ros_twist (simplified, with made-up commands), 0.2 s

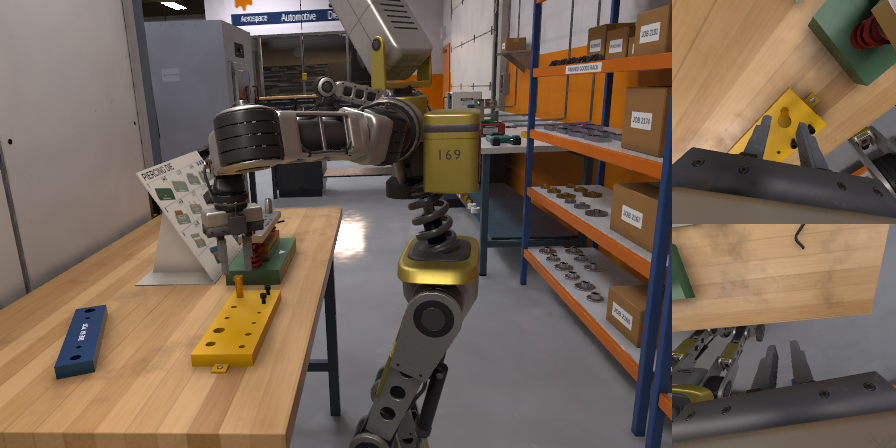R 337 -385 1083, 0 0 -100, 34 -94 0, 18. L 337 262 948, 0 0 -100, -74 -67 -1, 36. Base. Camera -141 1141 1283, 28 -93 -25, -96 -28 -4

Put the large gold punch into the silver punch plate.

right_twist: {linear: {x: 0.000, y: 0.000, z: 0.000}, angular: {x: 0.00, y: 0.00, z: 0.00}}
right_gripper: {position: 0.018}
left_twist: {linear: {x: 0.000, y: 0.001, z: -0.062}, angular: {x: 0.00, y: 0.00, z: 0.00}}
left_gripper: {position: 0.036}
cmd_vel: {linear: {x: 0.000, y: 0.000}, angular: {z: 0.00}}
